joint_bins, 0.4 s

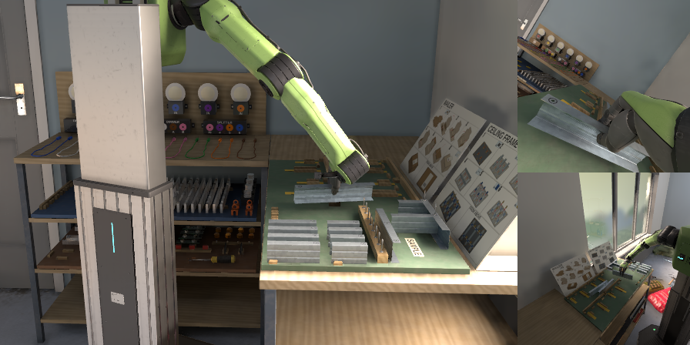R joints -44 55 47 72 41, 169 -526 81, 44 23 -87, 79 36 49, 0, tips 15 39 123, 26 48 125, 5 52 124, -10 43 56. Torso joints 888. Base. Camera -1322 -1004 579, 87 42 -28, 43 -90 0

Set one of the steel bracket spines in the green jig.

131 143 140 103 144 0 129 128 127 128 128 128 128 128 128 128 128 128 128 128 128 128
